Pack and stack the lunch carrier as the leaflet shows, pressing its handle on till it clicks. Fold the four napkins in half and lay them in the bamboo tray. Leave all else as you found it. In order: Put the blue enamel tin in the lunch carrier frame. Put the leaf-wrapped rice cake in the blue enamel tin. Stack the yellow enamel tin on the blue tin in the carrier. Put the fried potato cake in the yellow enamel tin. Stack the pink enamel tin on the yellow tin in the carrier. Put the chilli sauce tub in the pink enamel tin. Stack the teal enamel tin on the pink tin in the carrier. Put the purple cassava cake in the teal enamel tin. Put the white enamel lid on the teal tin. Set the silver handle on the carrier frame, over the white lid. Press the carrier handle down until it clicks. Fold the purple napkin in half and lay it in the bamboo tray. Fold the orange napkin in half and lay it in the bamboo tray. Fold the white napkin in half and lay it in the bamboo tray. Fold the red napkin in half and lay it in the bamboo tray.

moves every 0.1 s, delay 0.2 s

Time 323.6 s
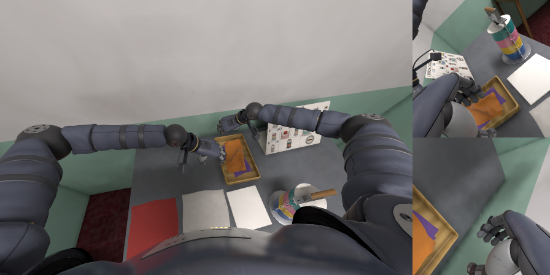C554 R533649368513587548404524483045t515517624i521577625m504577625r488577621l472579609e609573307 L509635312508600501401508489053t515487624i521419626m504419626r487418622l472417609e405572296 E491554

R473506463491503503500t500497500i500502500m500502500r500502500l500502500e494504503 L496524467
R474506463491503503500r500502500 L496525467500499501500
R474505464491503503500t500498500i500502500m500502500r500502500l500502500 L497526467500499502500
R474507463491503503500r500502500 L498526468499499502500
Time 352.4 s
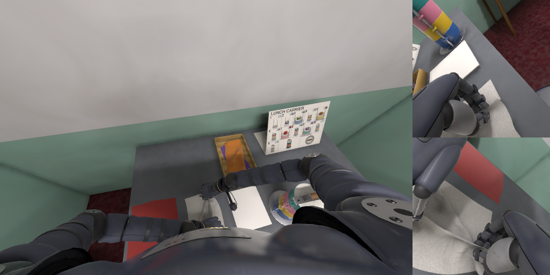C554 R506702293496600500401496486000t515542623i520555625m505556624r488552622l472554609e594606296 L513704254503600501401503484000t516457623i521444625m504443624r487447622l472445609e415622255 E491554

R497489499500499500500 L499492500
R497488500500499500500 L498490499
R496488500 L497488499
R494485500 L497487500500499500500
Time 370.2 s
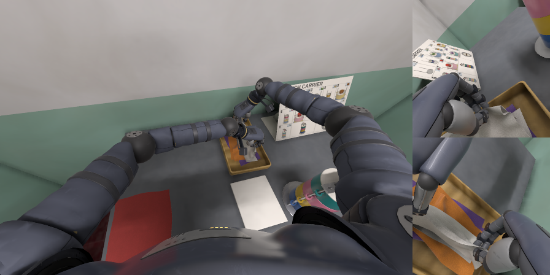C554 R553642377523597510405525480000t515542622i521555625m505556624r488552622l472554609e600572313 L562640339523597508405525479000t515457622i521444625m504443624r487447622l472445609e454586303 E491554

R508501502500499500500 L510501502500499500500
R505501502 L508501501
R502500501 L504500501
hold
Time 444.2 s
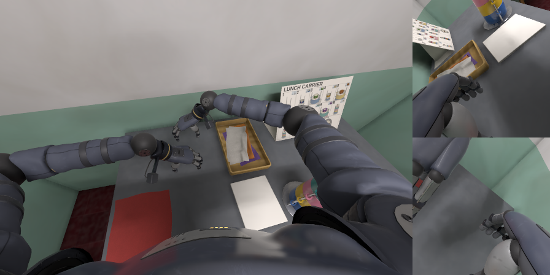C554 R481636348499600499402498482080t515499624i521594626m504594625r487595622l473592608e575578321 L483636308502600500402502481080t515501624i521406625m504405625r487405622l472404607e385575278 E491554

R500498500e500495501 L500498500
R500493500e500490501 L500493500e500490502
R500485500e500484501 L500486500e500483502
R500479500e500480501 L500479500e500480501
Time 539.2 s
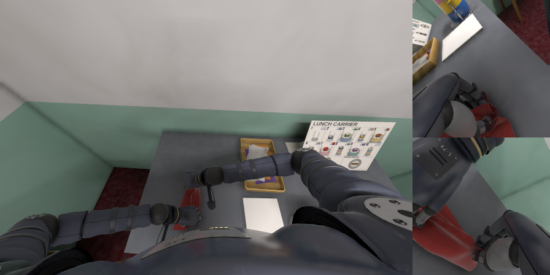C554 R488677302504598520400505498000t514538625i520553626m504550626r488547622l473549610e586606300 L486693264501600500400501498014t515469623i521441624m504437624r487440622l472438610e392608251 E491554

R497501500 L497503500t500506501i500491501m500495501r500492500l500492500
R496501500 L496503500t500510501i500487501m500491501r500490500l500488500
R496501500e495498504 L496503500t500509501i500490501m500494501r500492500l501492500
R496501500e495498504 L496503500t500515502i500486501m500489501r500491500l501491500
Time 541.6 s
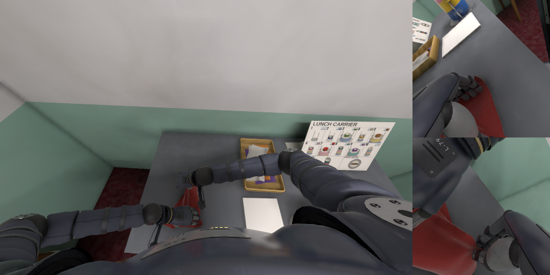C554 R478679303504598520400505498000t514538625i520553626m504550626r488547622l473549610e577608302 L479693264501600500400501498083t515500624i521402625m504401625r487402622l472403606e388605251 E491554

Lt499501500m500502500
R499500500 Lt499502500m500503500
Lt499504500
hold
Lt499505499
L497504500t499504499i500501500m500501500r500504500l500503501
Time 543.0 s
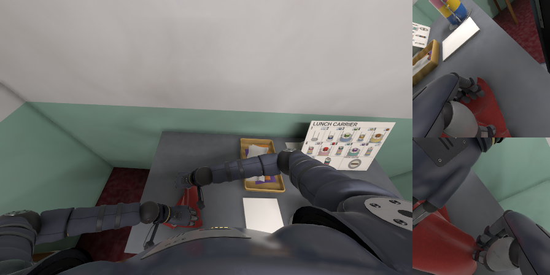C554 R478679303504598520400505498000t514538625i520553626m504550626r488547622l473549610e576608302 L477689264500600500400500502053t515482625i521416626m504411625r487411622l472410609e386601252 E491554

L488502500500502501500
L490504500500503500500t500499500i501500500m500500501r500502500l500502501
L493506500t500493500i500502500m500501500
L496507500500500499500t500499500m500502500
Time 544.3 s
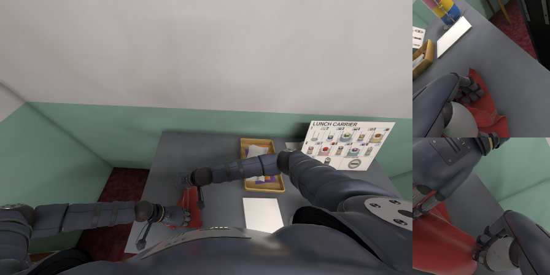C554 R478679303504598520400505498000t514538625i520553626m504550626r488547622l473549610e576608302 L470693264501600500400501507065t515494624i521413625m504414625r487412622l472410609e384597255 E491554

L496504500t500504500i500495500m500494500r500496500l500496499
R499501500 L495504499t499505500m500497500l500498499
L495504499t499507500i500497500m500498500r500497500l500498499
R499501500 L495504500500500499500t499510500i500497500m500498500r500497500l500498499
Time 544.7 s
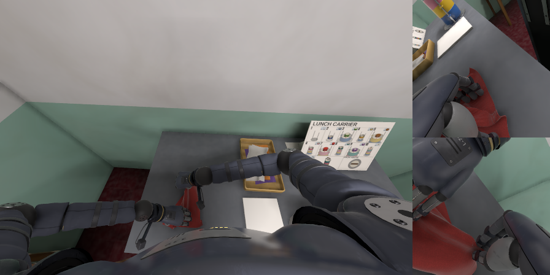C554 R478679303504598520400505498000t514538625i520553626m504550626r488547622l473549610e576608302 L470693264501600500400501507068t516494624i521411625m504410625r487410622l472408608e384597256 E491554

R499501500 L494504500t499512500l501499500
R499501499 L493505500t499516499i500496500m500496500r500496500l501498500
R498501499 L493505499t499518498i500498500m500498500r500498500l500498499
R498501500 L492506500t499522496i500496500m500496500r500496500l500496498
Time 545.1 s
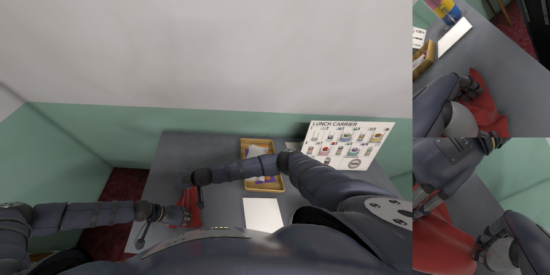C554 R478680303504598520400505498000t514538625i520553626m504550626r488547622l473549610e576609302 L469693264502600500400502507070t515492625i521407625m504407625r487406622l472405607e383596256 E491554

L492505500t500522495i500496500m500496500r500496500l499494497
R499501500 L493505500t500522494i500496500m500495500r500495500
R499501500 L495504499t501515494i500497500m500496500r500496500l499494497
R499501499 L496503499t501502499i500497500m500496501r500496500l499494497
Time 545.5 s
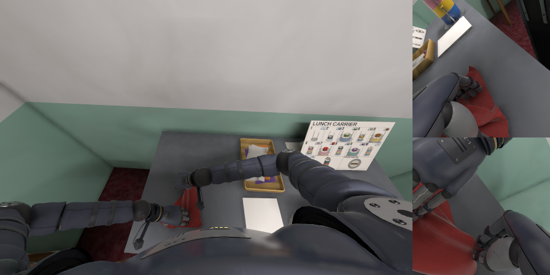C554 R477680302504598520400505498000t514538625i520553626m504550626r488547622l473549610e575609302 L467693265501600500400501507091t514508624i521402625m504402625r487401622l473404607e383595256 E491554

L496502499t500493503i500496499m500496501r500496500l499494497
R500501499 L497502499t500491504i500496498m500496501l500495497
L497503499t500494503i500498499m500496501
Lt500495502i500497499l500498499
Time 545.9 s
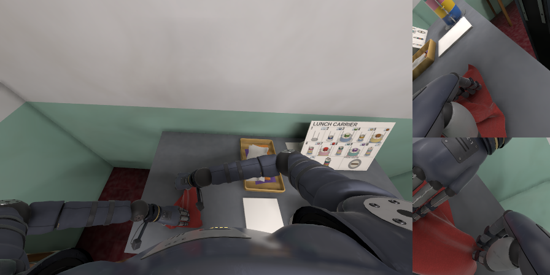C554 R477680302504598520400505498000t514538625i520553626m504550626r488547622l473549610e575609301 L466694264503600500400503507096t515518620i521396625m504396625r487396622l472400604e382594257 E491554

Li500497499
Lt500496501
Lt500496501
L500502499t500494502i500499500m501500500
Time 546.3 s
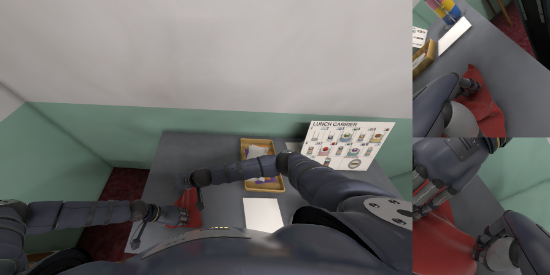C554 R477681302504598520400505498000t514538625i520553626m504550626r488547622l473549610e575609301 L466693265503600500400503507096t515513623i521397625m504394626r487395622l472397603e382594257 E491554

L500500499
L501497499t500493502m501502500r501501500l500501500
R502498500 L502493499t500495502i500502501m500501500r501503500l500503502
R503496500 L502490500t500490502i500508502m500505500r500508500l500505503
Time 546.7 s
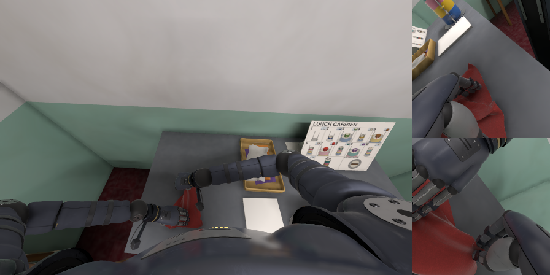C554 R477681302504598520400505498000t514538625i520553626m504550626r488547622l473549610e576609301 L465693264502600500400502507096t515512623i521396625m504393626r487395622l472397603e382593256 E491554

R503496500 L503490501t500501500i500502501m500503500r500501500l500501501
R503496500 L504492501t500501500i500500499m500503500r500500499
R504496500 L504493501t500501500i500494499m500499500r500499500
R504495500 L505493501t500494501i500498499m500501500r500502500l500501501
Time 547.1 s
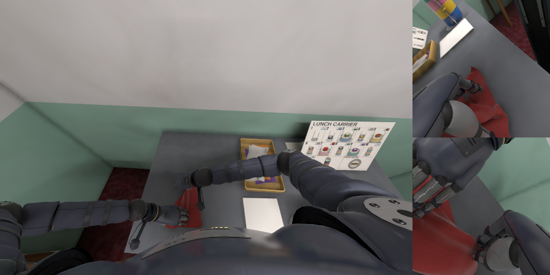C554 R478680302504598520400505498000t514538625i520553626m504550626r488547622l473549610e577609301 L466690264502600500400502507088t515504625i521404627m504398626r487400622l472400605e381593255 E491554

R503496500 L504494502t500499500m500503500
R503496500 L504494501i500499500m500501500r500503500l500502501
R503496500 L504493501t500496501i500502501m500502500
R503495500 L504494501t500498499i500504500m500504500r500503500l500502501
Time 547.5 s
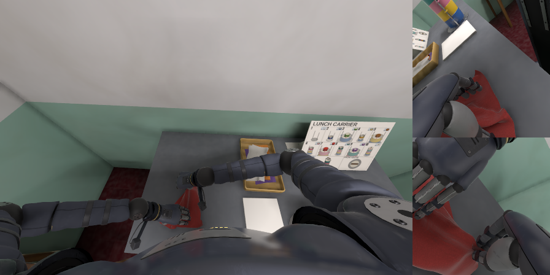C554 R480678302504598520400505498000t514538625i520553626m504550626r488547622l473549610e578608301 L468687265502600500400502507087t515502626i521401626m504399626r488400622l472401605e381592255 E491554

R504496500 L504497502t500499499i500502500
R504496500 L505499501i500501499m500505500r500503500l500502501
R504496500 L505500501t500500499i500501499l500502501
R503496500 L504500501t500497500i500503500m500504500r500503500l500503501
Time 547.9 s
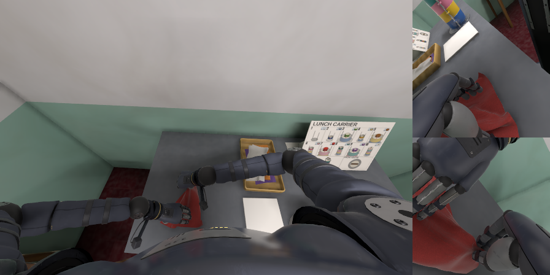C554 R481676302504598520400505498000t514538625i520553626m504550626r488547622l473549610e580607302 L470684266502600500400502507082t515501625i521404626m504403626r488403622l472403606e381593255 E491554

R503496500 L504500501i500503500
R503496500 L504500501t500496501i500501500m500501500
R502497500 Lt500490501i500504501m500502500
Lt500499500i500499500m499500500
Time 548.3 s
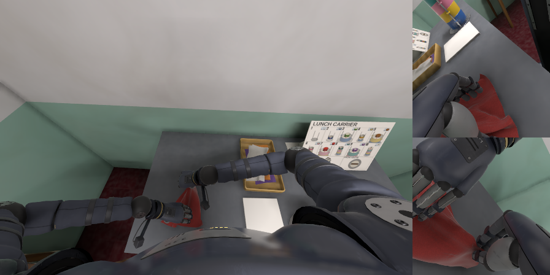C554 R482674302504598520400505498000t514538625i520553626m504550625r488547622l473549610e582606302 L472684266502600500400502507078t515500624i521406626m504407625r488406622l472406607e382594256 E491554

L500500500t500494500i500503500m500502500
Lt500489500i500506500m500504500
R500500500499500500500 Lt500507499i500498499m500497500r500498500l500498499
R500501500498500500500 L502501503500499500500
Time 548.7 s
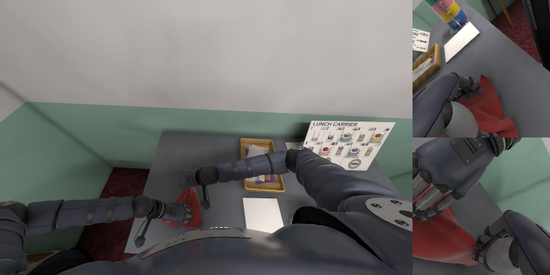C554 R483673302504598520400505498000t514538625i520553626m504550625r488547622l473549610e582606302 L472684266502600500400502507069t515493625i521409626m504409626r488407622l472406607e382594256 E491554

R500501500497500500500 L504502506500498500500
R500501501496500500500 L505503508500497500500t500507500i500496500m500496500r500497500l500498499
R500501501496500500500 L506505509500497500500t500504500i500496500m500496500r500497500l500497499
R500501500496500500500 L505507509500497500500
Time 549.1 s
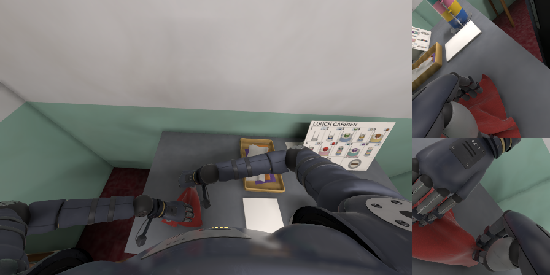C554 R483674302504598517400505498000t514538625i520553626m504550626r488547622l473549610e582605303 L473685268502600500400502505079t515500624i521406625m504406626r488405622l472404606e383595256 E491554

R500501500496500500500 L504508508500498501500
R500502501496500500500 L502508506
R500502501496500500500 L501508504
R500501500496500500500 L500508502
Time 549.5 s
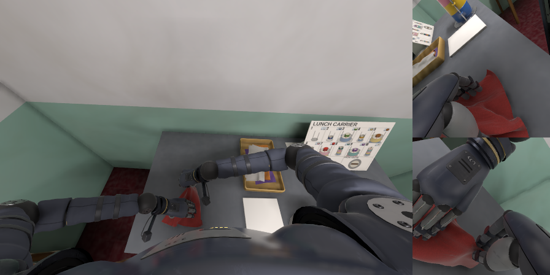C554 R483674302504599511400505498000t514538625i520553626m504550626r488547622l473549610e582604304 L475688271502600500400502501086t515504624i521402625m504402626r488402622l472401605e385597258 E491554

R500501500496501500500 L500508500500500501500
L500506499
L501504500t500499500i500501500r500503500l500502501
L501502500501500499500t500494501i500504501m500501500r500505500l500505502
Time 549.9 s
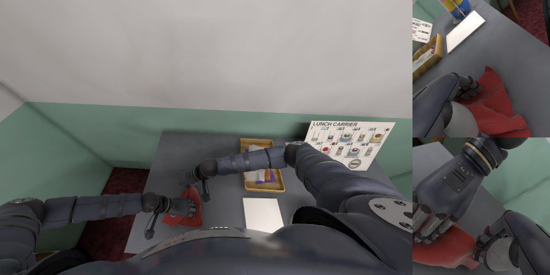C554 R483675302505600505400505498000t514538625i520553626m504550626r488547622l473549610e581603305 L475691272501600500400501501087t515504624i521402625m504402626r488402622l472401605e387599259 E491554

Lt500487501i500507501m500503500r500505500
L501500500t500481501i500510501m500505500
Lm500505500r500502500l500502501
L502500500t500489499i500507500m500506500r500504500l501503501
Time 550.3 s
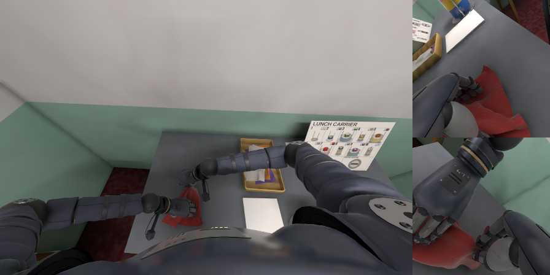C554 R483675302504600505400505498000t514538625i520553626m504550626r488547622l473549610e581603305 L476692272501600500400501501078t515498625i521406626m504403626r488407622l472406607e388600259 E491554

Lt500492498i500507499m500507499r500506500l501506502
L502500500t500491498i500509499m500509499r500509500l500508501
Lt500495499i500507499m500508500r500509500l500508501
L501499500t500501500i500502500m500504500r500505500l500504500
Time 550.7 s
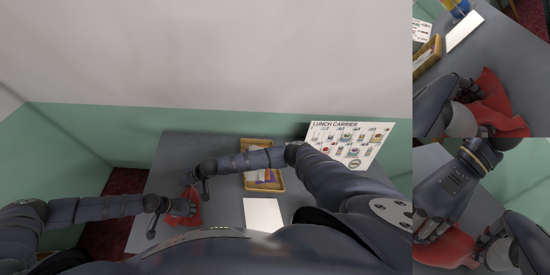C554 R483675302504600505400505498000t514538625i520553626m504550626r488547622l473549610e581603305 L476692272501600500400501501049t515480624i521418626m504412625r488412622l473411609e388600259 E491554

L502499500t500509500i500497500r500501500l500499500
L502500500t500512500i500495500r500498500
Lt500507500i500498500m500502500r500501500l500501500
L501500500r500501500
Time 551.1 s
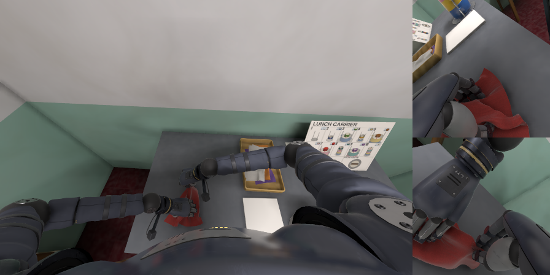C554 R483675302504600505400505498000t514538625i520553626m504550626r488547622l473549610e581603305 L477692272501600500400501501045t515479624i521421625m504418625r488419622l473416609e388600259 E491554

L502500500t500498500i500504500m500504500r500504500l500504500
L502500500t500494500i500502500m500500501r500505500l500505500
L502500500t500488499i500506499m500502500
Lt501482497i500509499m500504499r500504500l500504500
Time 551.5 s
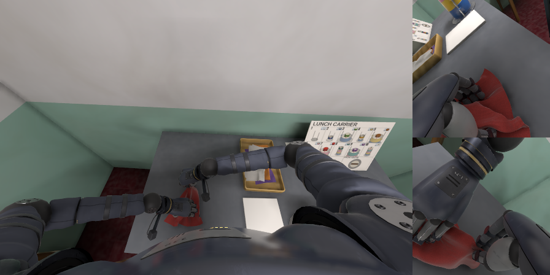C554 R483675302504600505400505498000t514538625i520553626m504550626r488547622l473549610e581603305 L478692272501600500400501501051t515486624i521420625m504420625r488420622l472418609e389601259 E491554

L501500500t501484497i500509499m500505499r500504500l500503500
Lt501488498i500507499m500506499r500505500l500504500
Lt500497500i500504500r500505500l500505500
Lt499502501i500501500m500503500r500505500l500505500
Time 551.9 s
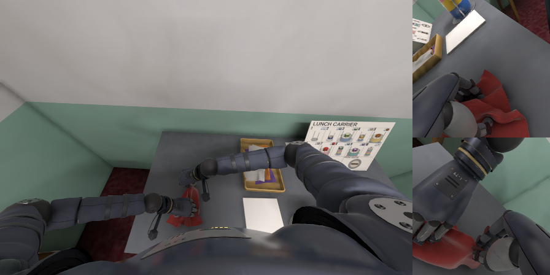C554 R483675302504600505400505498000t514538625i520553626m504550626r488547622l473549610e581603305 L478692272501600500400501501028t516469622i521429624m504424624r488425622l472423609e389601259 E491554

Lt499505502i500500501m500502501r500504500l500505500
Lt499506502i500499501r500503500
Lr500503500l500503500
Lm500501500
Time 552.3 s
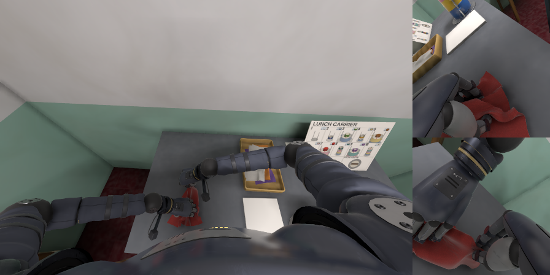C554 R483675302504600505400505498000t514538625i520553626m504550626r488547622l473549610e581603305 L478692272501600500400501501022t516467622i521432624m504428624r488431622l472429609e389601259 E491554

Lr500502500l500502500
hold
L501500500500500501500t500501500r499500500l501500500
Lt500502501r500497500l500497500
L502499500t500500501i500501500r500501500l500501500
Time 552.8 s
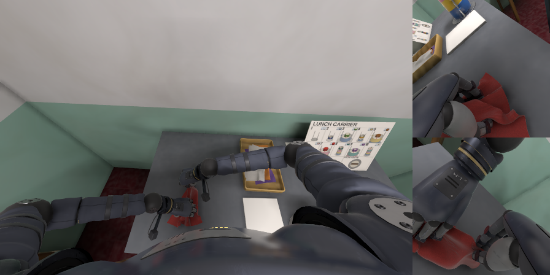C554 R483675302504600505400505498000t514538625i520553626m504550626r488547622l473549610e581603305 L478692272501600500400501501026t515471623i521431625m504429625r488435622l472433609e389601259 E491554

Lt501493499i500504499m500502500r500501500l500501500
L501499499t501485496i500508498m500504499r500503500l500503500
L501499499t501484495i500509498m500505499
Lm500504499r500502500l500502500
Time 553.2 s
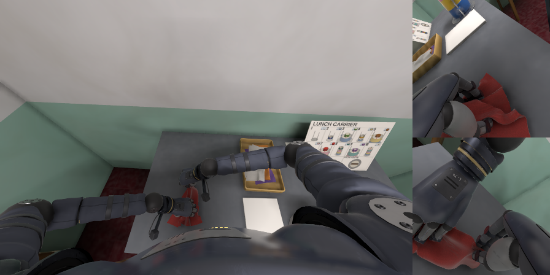C554 R483675302504600505400505498000t514538625i520553626m504550626r488547622l473549610e581603305 L479692272500600500400500501017t516466623i521436624m504431625r487435622l472433609e389602259 E491554

Li500504500m500503500r500502500l500502500
Lm500503500r500502500l500502500
Lt500498500i500503500r500502500l500502500
Lt500497500i500503499m500502500r500503500l500502500
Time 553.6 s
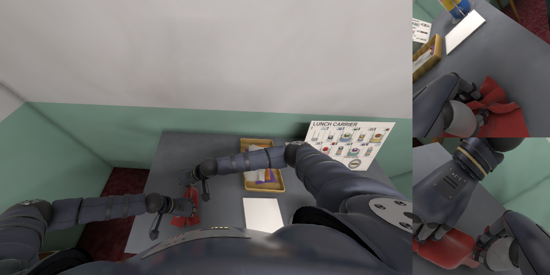C554 R483675302504600505400505498000t514538625i520553626m504550626r488547622l473549610e581603305 L479692272500600500400500501002t516456620i521441624m504435624r488437622l472435609e389602259 E491554

Lt500496500i500504499m500502500l500503500
Lm500502500r500502500
Lt501495499i500505499m500502500r500502500l500502500
Li500506498m500503499r500502500l500502500
Lt501495498i500507498r500502500l500502500
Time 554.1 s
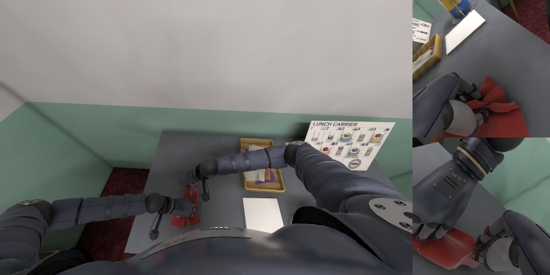C554 R483675302504600505400505498000t514538625i520553626m504550626r488547622l473549610e581603305 L479692272500600500400500501000t516455621i521441624m504439624r488441622l472439609e389602259 E491554

Lt500494498r500502500
Lm500502500l501501500
hold
Li499508498m500503500r500501500l500501500
Lt500493497m500503499
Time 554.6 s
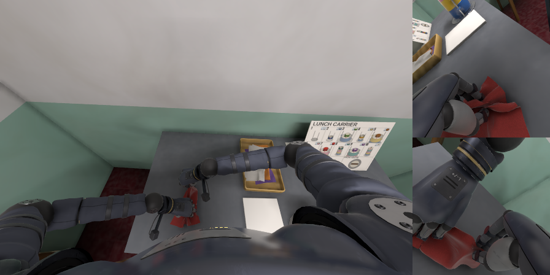C554 R483675302504600505400505498000t514538625i520553626m504550626r488547622l473549610e581603305 L479692272500600500400500501000t516455621i521441625m504440624r488443622l472441609e389602259 E491554

Lr500501500l500501500
Li500509497m500503499r500501500l500502500
Lt501492497r500501500
Ll500501500
hold
Lm500503499r500501500
Lt500491497
hold
Li499509497
Lm500504499l500501500
L500497500i499510497r500501500
R500499501500501500500 L500494499t500491496
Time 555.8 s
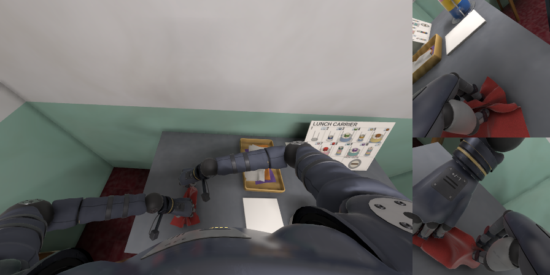C554 R483675302504600505400505498000t514538625i520553626m504550626r488547622l473549610e581603305 L479692272500600500400500501000t516455622i521441626m504441625r488446622l472444609e389602259 E491554

L500492499500501500500
R500498501500502500500 L501491498t501490496i499510496l500501500
R500498502500502500500 L501491499500501500500
R500497503500502500500 L501489499
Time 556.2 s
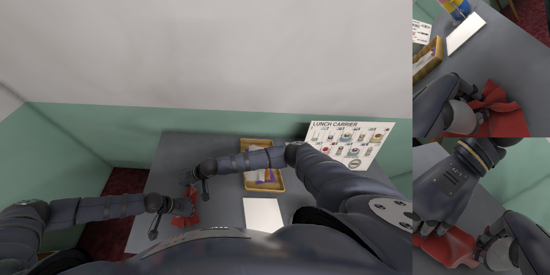C554 R483674302504600505400505499000t514538625i520553626m504550626r488547622l473549610e581603305 L479689272500600500400500502000t516456622i521442626m504442625r488447622l472445609e389601258 E491554

R500495503500502500500 L500488499
R500493503 L500487499
R500493503 L500486499
R500492504 L501486499
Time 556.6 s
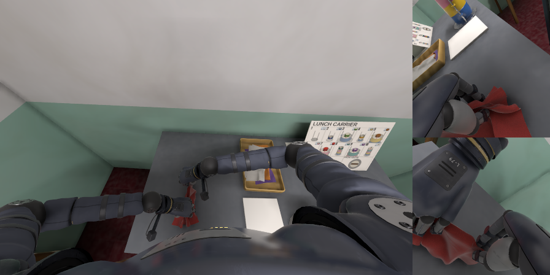C554 R483673303505600505400504503000t514538625i520553626m504550626r488547622l473549610e582603305 L479684271500600500400500503000t516456622i521442626m504442625r488447622l472446609e387599258 E491554

R501490504 L502485499
R502489504 L502485499
R503490504e502492506 L503483500
R504490505500501500500 L503482501
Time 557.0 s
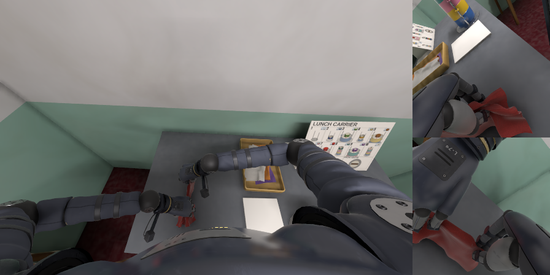C554 R483669305505600505400504503000t514538625i520553626m504550626r488547622l473549610e582601306 L480678271500600501400500503000t516456622i521442626m504442625r488447622l472446609e385597257 E491554

R505489506 L504482502
R507490507500501499500 L505482503499501500500
R508491508500502500500 L507482504
R508493508500502500500 L509483506500502500500
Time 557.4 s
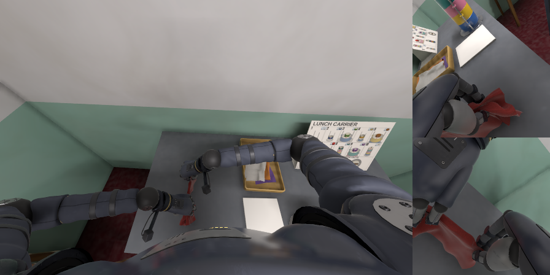C554 R485664307505600505400505504000t514538625i520553626m504550626r488547622l473549610e584598308 L481670272500600500400500503000t516456622i521442626m504443625r488447622l472445609e384596258 E491554

R508494507 L510484507
R506494506500501500500 L510486507500502500500
R504496504 L507490506500502500500
R502498502 L504494504
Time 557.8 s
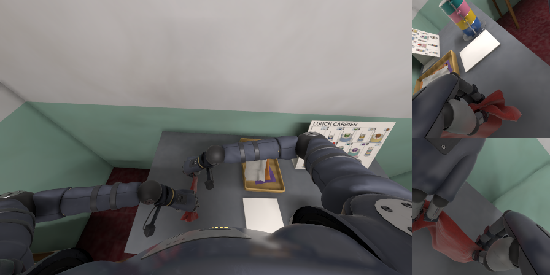C554 R488661310505600505400505506000t514539625i520552626m504550626r488547622l473549610e587595309 L485663274500600500400500505000t516456622i521442625m504443625r488447622l472445609e385594262 E491554

hold
hold
hold
hold
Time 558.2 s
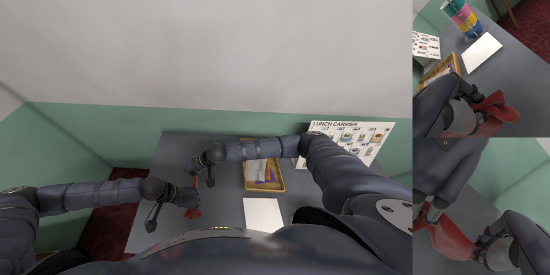C554 R489660311505600505400505506000t514539625i520553626m504550626r488547622l473549610e589594309 L486661276500600500400500507000t516456622i521442625m504443625r488447622l472445609e387594265 E491554

hold
hold
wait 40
B500500492
B500500476
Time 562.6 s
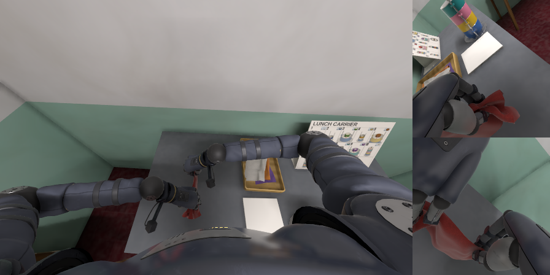C554 R489660311505600505400505506000t514539625i520553626m504550626r488547622l473549610e589594309 L486661276500600500400500507000t516456622i521442625m504443625r488447622l472445609e387594265 E491554

R501500500500501500500 L501500500 B500500458
B500500446
R503500500 B500500440
B500500443
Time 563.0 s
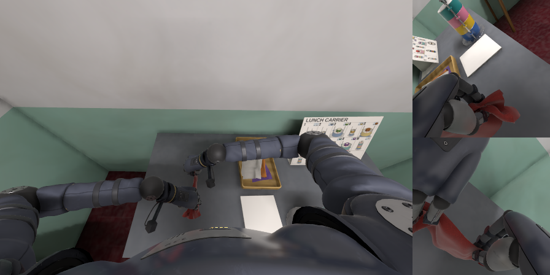C554 R489660311505600505400505507000t514539625i520553626m504550626r488547622l473549610e589594309 L487661276501600500400501507000t516456622i521442625m504443625r488447622l472445609e387594265 E491554

B500500454
B500500471
R498500499
hold
